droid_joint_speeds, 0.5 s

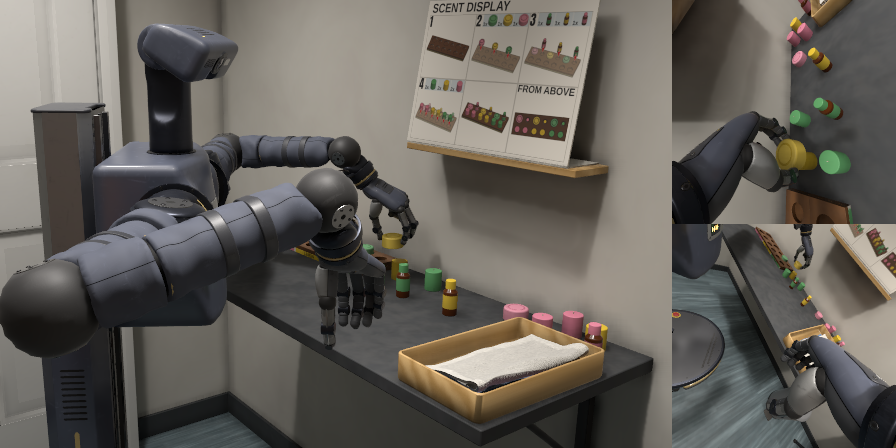R joints 83 105 -64 131 128 -75 -39, 304 -323 973, 0 0 -100, 39 92 0, 62, tips 15 9 125, 21 85 125, 4 85 126, -13 86 122, -27 88 109. L joints 110 87 -105 119 75 -58 3, 490 387 911, 14 24 -96, -88 48 -1, 42, tips 15 -19 124, 24 -76 126, 6 -75 125, -10 -42 56, -22 -42 51. Torso joints 571. Base. Camera 217 -1249 1342, 8 97 -24, 100 -8 1

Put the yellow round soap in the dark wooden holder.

[0.00, 0.00, 0.00, 0.00, 0.00, 0.00, 0.00, 0.35, 0.000, 0.000, 0.000, 0.000, 0.000, 0.000, 0.000, 0.000, 0.000, 0.000, 0.000, 0.000, 0.000, 0.000, 0.000, 0.03, 0.42, 0.06, -0.08, 0.31, -0.03, -0.68, 0.72, 0.000, 0.000, 0.000, 0.000, 0.000, 0.000, 0.000, 0.000, 0.000, 0.000, 0.000, 0.000, 0.000, 0.000, 0.000, -0.001, 0.000, 0.000, 0.000]
